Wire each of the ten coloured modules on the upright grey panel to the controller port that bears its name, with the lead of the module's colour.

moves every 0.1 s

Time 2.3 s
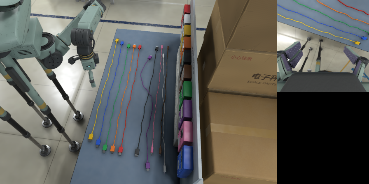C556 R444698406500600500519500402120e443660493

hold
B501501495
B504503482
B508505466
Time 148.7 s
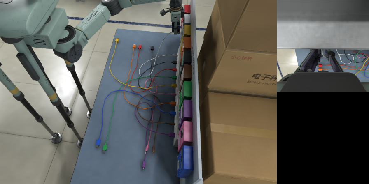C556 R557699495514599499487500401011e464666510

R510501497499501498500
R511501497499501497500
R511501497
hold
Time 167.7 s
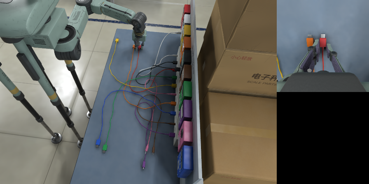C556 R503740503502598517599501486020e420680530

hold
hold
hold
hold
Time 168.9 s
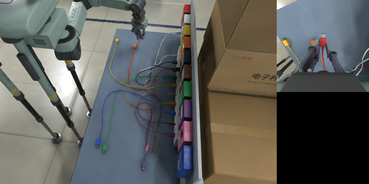C556 R505718504508598515589500454019e418671529

R517477510500518500500
R519479510500518500500
R521480512500518500500
R522482513501518500500e513493497
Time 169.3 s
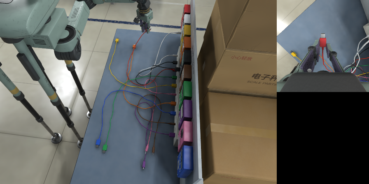C556 R513708509511599512573500431019e423670528

R524482514501518499500e514492496
R525481514500518499500
R525482514500519499500
R524483514501519499500
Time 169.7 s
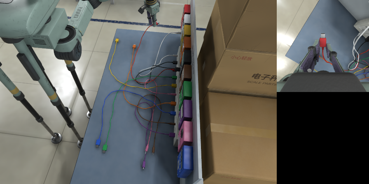C556 R526699516515599507547500412019e431667526

R523484513501518500500
R524486512501518500500
R527489511500519499500
R528493509500518499500e524496490
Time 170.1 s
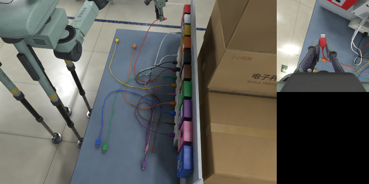C556 R535694520516599503524499403019e441666523

R529500505501518499500e525497489
R529507500501518499500e525502489
R528512498501517500500
R526513497501516500500
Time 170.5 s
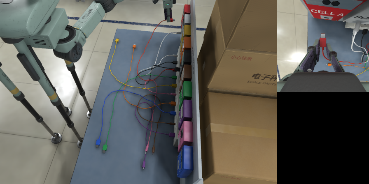C556 R549697521516599499494500400019e453666517

R523511497500511499500
R518507497500505499500
R510504499
hold
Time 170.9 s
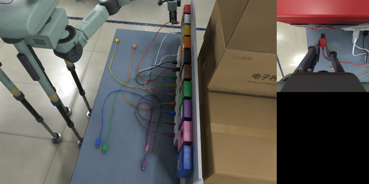C556 R556699520517599497487500401019e460668513

R500500500
hold
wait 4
R502500500
R504500499
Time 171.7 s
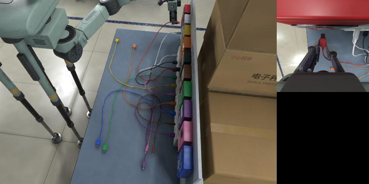C556 R556699520517598497487500401019e460668513

R505499498
R505499499
R505500500
R506500499500500499500
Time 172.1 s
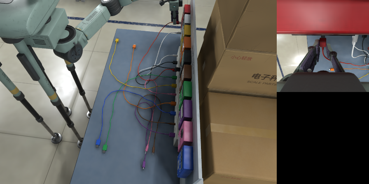C556 R558699519517598497487500401019e463668511

R506500498
R505500498500500498500
R506500498
R507500497500500498500
